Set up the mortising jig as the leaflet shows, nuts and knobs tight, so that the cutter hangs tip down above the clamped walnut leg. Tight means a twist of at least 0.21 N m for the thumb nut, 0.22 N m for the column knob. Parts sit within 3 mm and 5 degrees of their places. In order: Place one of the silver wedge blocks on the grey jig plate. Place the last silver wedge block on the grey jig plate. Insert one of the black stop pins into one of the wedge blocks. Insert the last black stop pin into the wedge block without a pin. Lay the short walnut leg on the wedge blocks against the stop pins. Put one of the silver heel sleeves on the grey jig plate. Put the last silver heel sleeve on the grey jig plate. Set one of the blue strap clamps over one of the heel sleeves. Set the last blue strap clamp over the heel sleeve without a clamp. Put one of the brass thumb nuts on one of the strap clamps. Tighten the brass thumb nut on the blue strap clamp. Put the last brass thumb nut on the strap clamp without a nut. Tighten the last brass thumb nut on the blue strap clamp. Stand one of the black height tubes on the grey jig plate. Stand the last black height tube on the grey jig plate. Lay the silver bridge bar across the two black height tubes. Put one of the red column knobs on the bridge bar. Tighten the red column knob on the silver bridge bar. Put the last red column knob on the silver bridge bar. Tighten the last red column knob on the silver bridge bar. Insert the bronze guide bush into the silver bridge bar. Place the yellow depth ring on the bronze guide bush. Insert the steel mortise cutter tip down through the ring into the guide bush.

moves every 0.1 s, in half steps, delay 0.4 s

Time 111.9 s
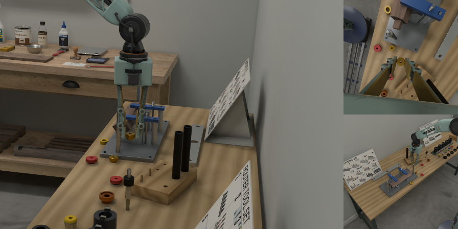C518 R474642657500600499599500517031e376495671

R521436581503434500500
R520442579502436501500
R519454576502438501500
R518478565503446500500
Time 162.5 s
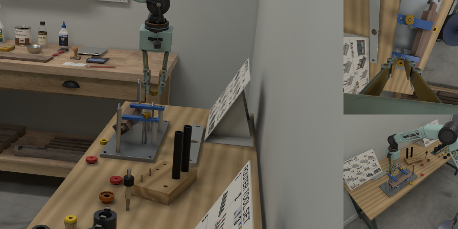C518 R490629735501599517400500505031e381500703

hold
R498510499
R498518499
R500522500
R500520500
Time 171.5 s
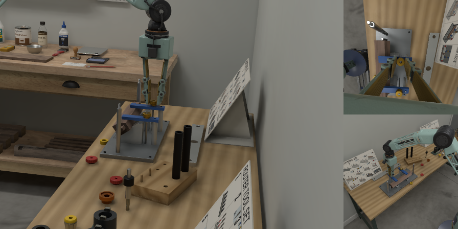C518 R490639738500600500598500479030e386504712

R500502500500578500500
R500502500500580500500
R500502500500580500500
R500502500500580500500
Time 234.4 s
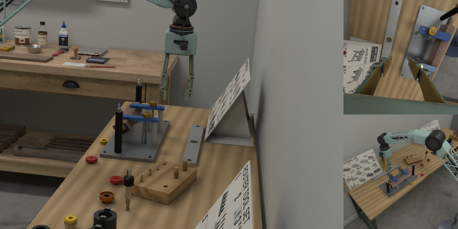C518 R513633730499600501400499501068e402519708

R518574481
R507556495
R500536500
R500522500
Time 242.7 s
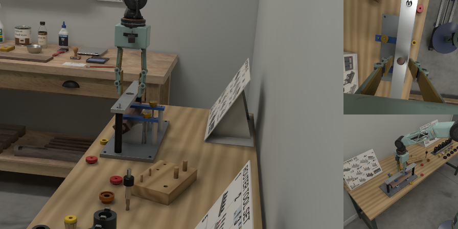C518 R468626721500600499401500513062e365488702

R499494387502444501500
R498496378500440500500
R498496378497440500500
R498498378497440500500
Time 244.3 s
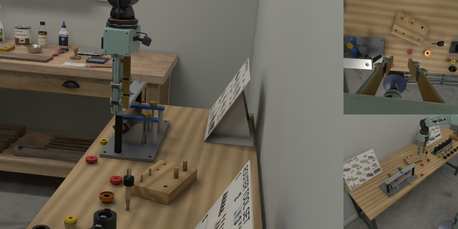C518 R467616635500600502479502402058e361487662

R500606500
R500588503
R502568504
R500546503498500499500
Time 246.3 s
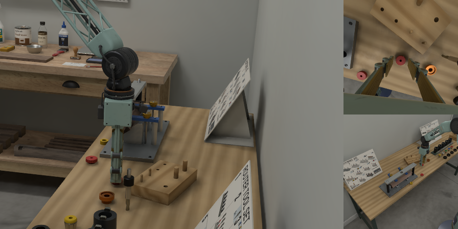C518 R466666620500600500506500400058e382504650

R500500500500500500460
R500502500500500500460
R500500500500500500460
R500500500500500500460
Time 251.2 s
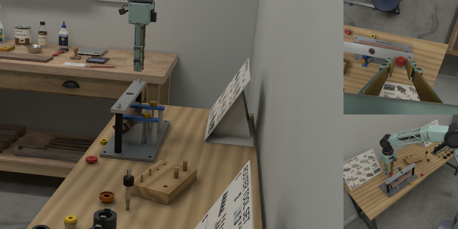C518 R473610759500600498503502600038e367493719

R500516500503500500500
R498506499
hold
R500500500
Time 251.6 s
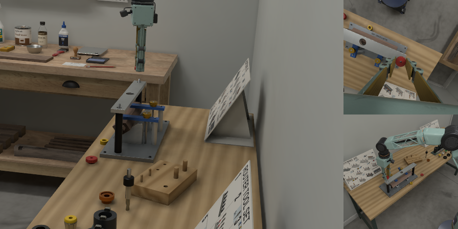C518 R473614767500600499486501599038e369495723

hold
R500502500
R500510500
R500520500
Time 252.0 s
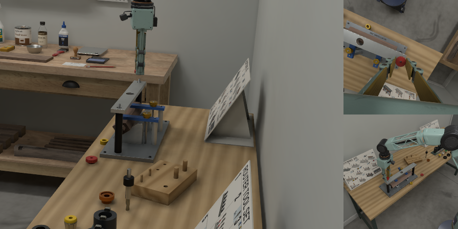C518 R473616767500600500486500599038e370495723

R501524498
R501522498
R500518500
R499516502
R500508500
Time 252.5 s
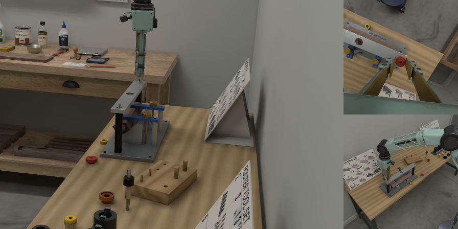C518 R473618767500600500486500599038e370496723

hold
hold
R499504502500520500500
R497504500500544500500
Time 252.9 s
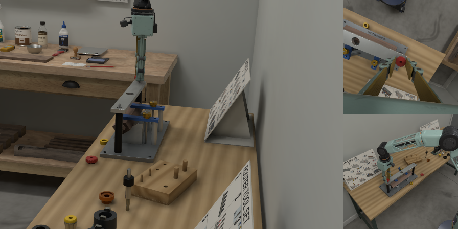C518 R473622767500600500486500599038e372497724

R498504499500562500500
R498504499500574500500
R497504500500580500500
R497504500500582500500
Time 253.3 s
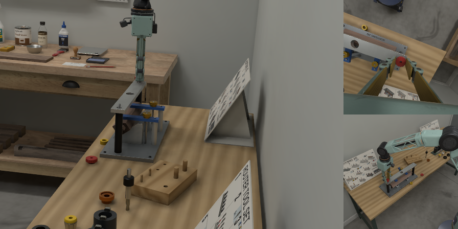C518 R474623767500600500497500600038e372497724

R497504500500582500500
R497504500502580501500
R497504500502580501500
R497502500502582501500
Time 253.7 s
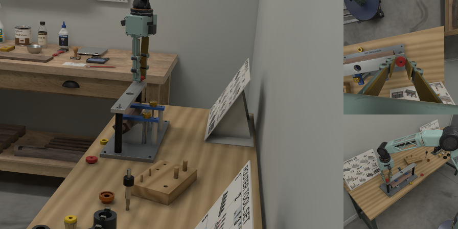C518 R473623767501600500544500590038e371497724

R497502500502582501500
R497502500502580501500
R497502500500580500500
R497502500500582500500
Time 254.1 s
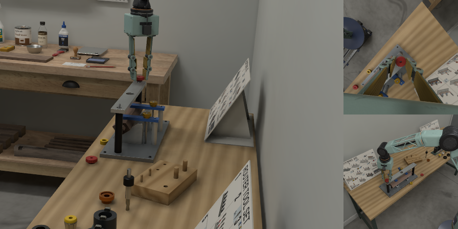C518 R473623767501600499591499541038e371497724

R497502500500582500500
R497502500502580501500
R499502502500580500500
R499502502500582500500
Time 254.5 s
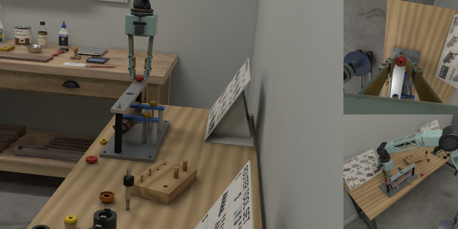C518 R473623767500600499598499480038e371497724

R499502502500580500500
R499502502501580498500
R499502502501580498500
R499502502500582500500
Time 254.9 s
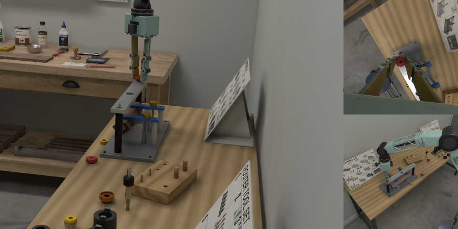C518 R473623767500600499568499427038e372497724

R499502502502582501500
R499502502502580501500
R499502502500580500500
R499502502500582500500
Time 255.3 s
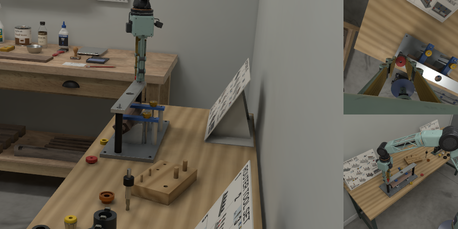C518 R473623767501600499513499401038e371497724

R499502502501582498500
R499502502503580500500
R499502502502580501500
R499502502502580501500
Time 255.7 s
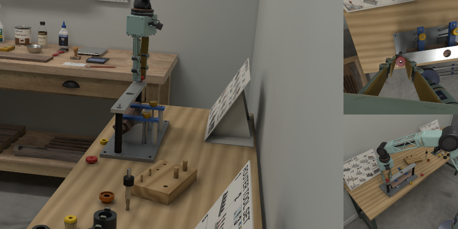C518 R473623767500600499453499412038e372497724

R499502502501580498500
R499502502500582500500
R499502502500582500500
R500502500501580498500
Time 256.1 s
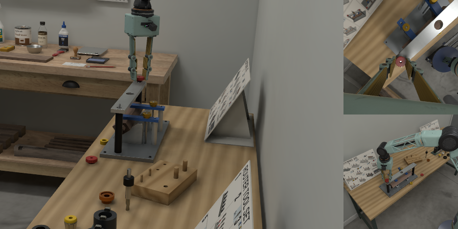C518 R473623767500600500410500456038e372497724

R500502500501580498500
R500502500500582500500
R500502500500580500500
R500502500501568498500
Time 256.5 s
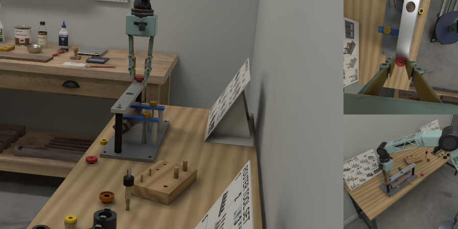C518 R473623767500600500401500516038e372497724

R500502500501554498500
R500502500500530500500
R500502500500510500500
hold
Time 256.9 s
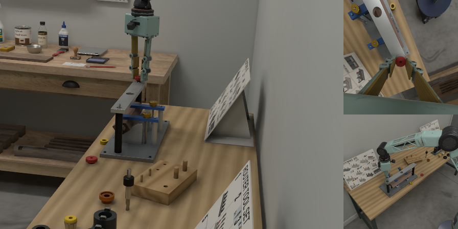C518 R474623767500600500428500570038e372497724

hold
R500502500499500502514
R500502500500500500511
R500502500500500500500
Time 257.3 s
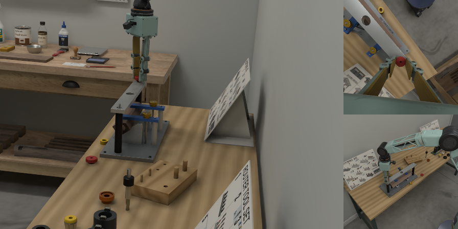C518 R474623767501600500443500582038e372497723

hold
R499498502500490500500
R499496502500472500500
R500496500500452500500
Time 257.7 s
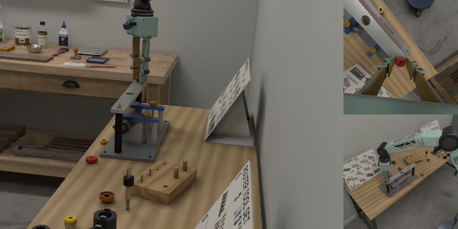C518 R474623767500600500443500582046e372497724

R500500500500436500500
R500500500500426500500
R500500500500422500500
R500500500500422500500
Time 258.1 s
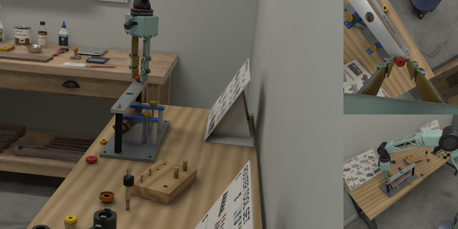C518 R473623767500600500431500573049e371497724

R500500500500422500500
R500500500500422500500
R500500500500422500500
R500500500498422499500
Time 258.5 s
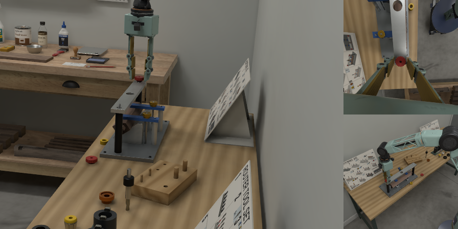C518 R473623767500600500403500524049e371497724

R500500500498422499500
R500500500500422500500
R500500500499422502500
R500500500499422502500
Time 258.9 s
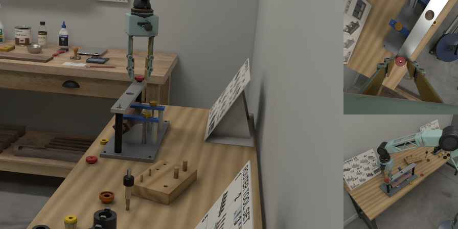C518 R473623767500600500407500464049e372497723

R500500500500422500500
R501500498500424500500
R500500500500424500500
R500500500500422500500
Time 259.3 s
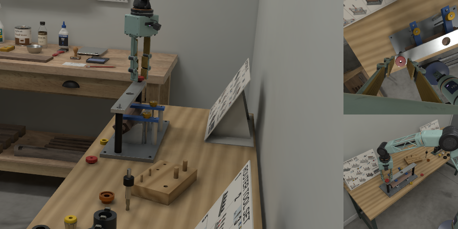C518 R473623767500600500438500422049e371497724

R500500500500422500500
R500500500500422500500
R500500500500422500500
R500500500500424500500
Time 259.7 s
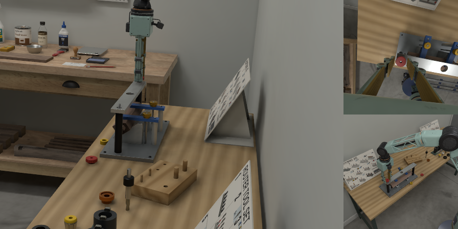C518 R473623767500600500501500400049e372497724

R500500500500422500500
R500500500500422500500
R500500500500422500500
R500500500500422500500
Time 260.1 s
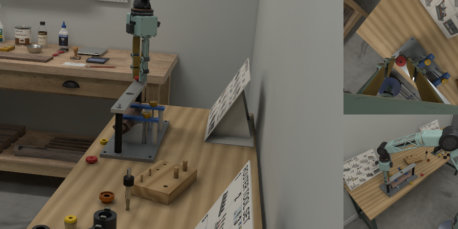C518 R473623767500600500558500419049e372497724

R500500500498424499500
R500500500498424499500
R499500502500422500500
R500500500500422500500
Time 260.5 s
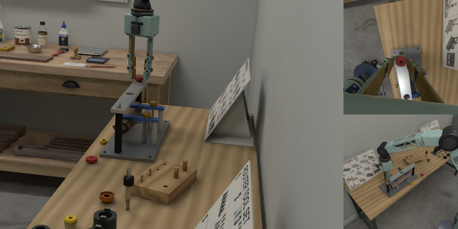C518 R473623767500600500594500467049e372497724

R500498500500422500500
R500500500500422500500
R500502500500424500500
R500500500500424500500
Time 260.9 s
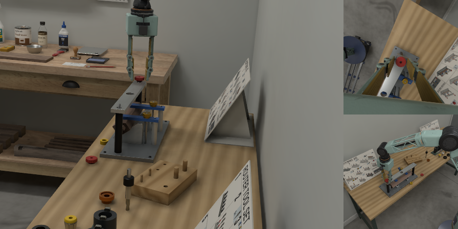C518 R473623767500600500597500526049e371497724

R500500500500422500500
R500500500500422500500
R500500500500422500500
R500500500500424500500
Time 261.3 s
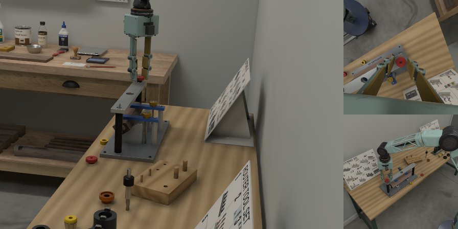C518 R473623767500600500565500576049e371497724

R500500500500436500500
R500500500500452500460
R500500500500474500460
R500500500500494500460
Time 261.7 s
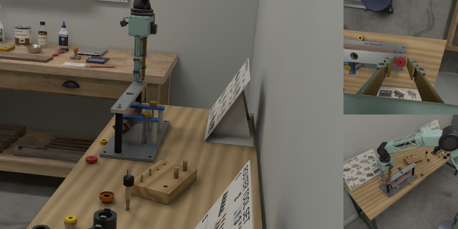C518 R473623767500600500509500600049e372497724

R500500500500500500460
R500500500500504500500
R500500500500522500500
R500500500500540500500
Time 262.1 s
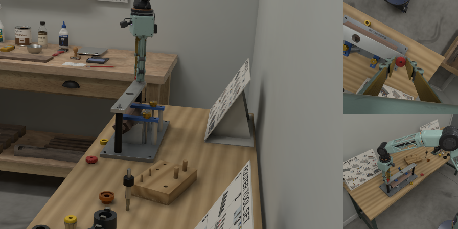C518 R473623767500600500479500598039e372497724

R500500500500558500500
R500500500500572500500
R500500500500578500500
R500500500500578500500
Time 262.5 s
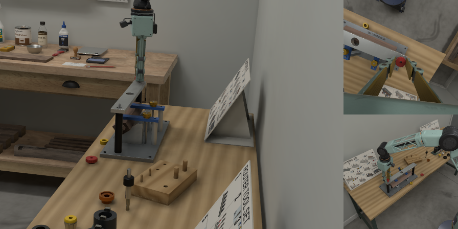C518 R473623767500600500486500599038e372497724

R500500500500578500500
R500500500500578500500
R500500500500578500500
R500500500500578500500
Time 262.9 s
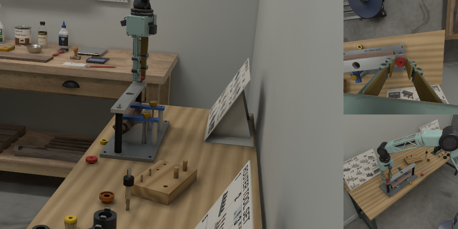C518 R473623767500600500544500590038e372497724

R500500500500578500500
R498500499500578500500
R498500499500578500500
R498500499500578500500
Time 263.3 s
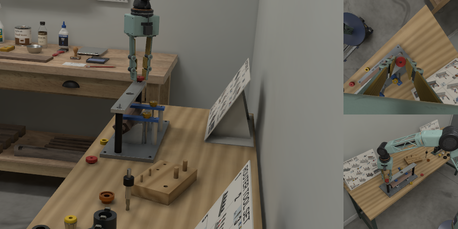C518 R473623767500600500588500548038e372497724

R498500499500578500500
R498500499500578500500
R498500499500578500500
R498500499500578500500
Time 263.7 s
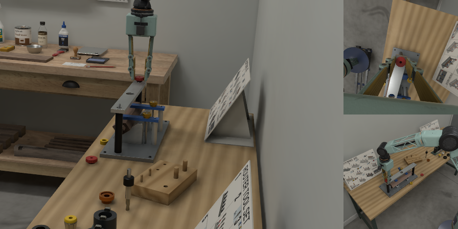C518 R473623767500600500600500497038e372497724

R497500500500576500500
R497500500500576500500
R497500500500578500500
R497500500500578500500
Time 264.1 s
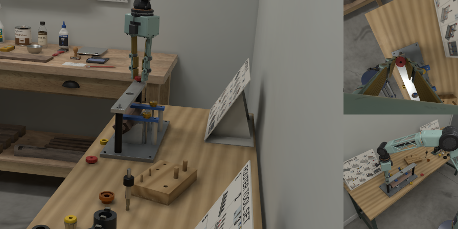C518 R474623767500600500576500435038e372497724

R497500500500578500500
R497500500500578503500
R497500500500578503500
R497500500502578501500
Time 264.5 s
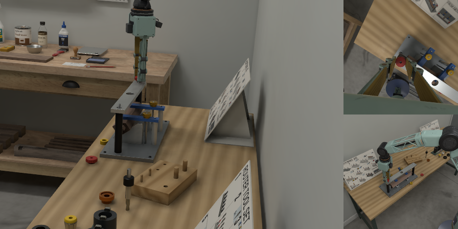C518 R474623767501600500525500403038e371497724

R497500500500578500500
R499500502500578500500
R499500502500578500500
R500500500500578500500
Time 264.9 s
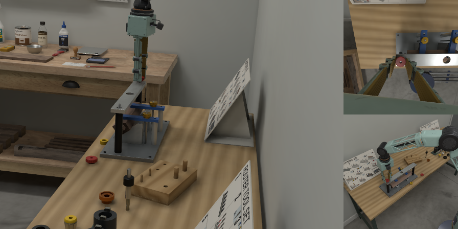C518 R474623767500600500466500406038e372497724

R500500500500578500500
R500500500500578500500
R498500499500578500500
R498500499500578500500
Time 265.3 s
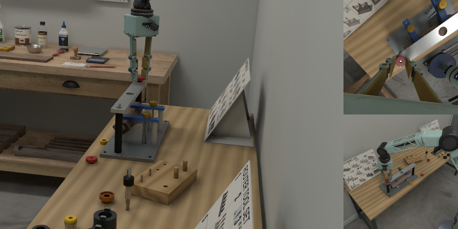C518 R473623767500600500418500443038e372497724

R498500499500578500500
R498500499500578500500
R498500499501578498500
R497500500500578500500
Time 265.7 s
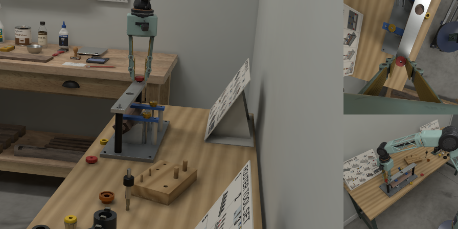C518 R473623767500600499400500492038e372497724

R497500500500568500500
R497500500500554500500
R497500500500536500500
hold
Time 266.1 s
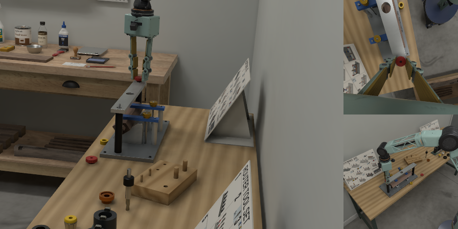C518 R474623767500600500418500557038e372497724

hold
R497500500500500500514
R497500500500500500511
hold
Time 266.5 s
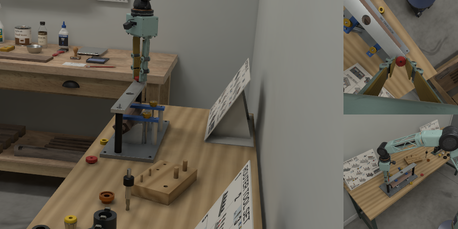C518 R474623767500600500443500582038e372497724

hold
hold
R500500500499486502500
R500500500499468502500
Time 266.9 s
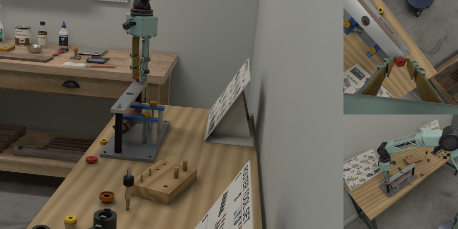C518 R473623767500600500443500582049e371497724

R500500500500448500500
R500500500500432500500
R500500500500424500500
R500500500500422500500
R500498500500422500500
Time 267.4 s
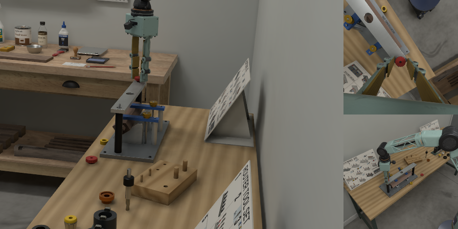C518 R473623767500600500434500575049e372497724

R500500500500422500500
R500502500500422500500
R500500500500422500500
R500500500500422500500
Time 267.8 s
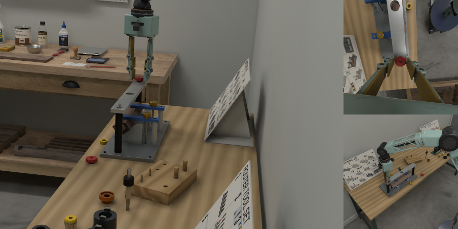C518 R473623767500600500404500528049e372497724

R500500500500422500500
R501500498500424500500
R501500498500424500500
R500500500500422500500
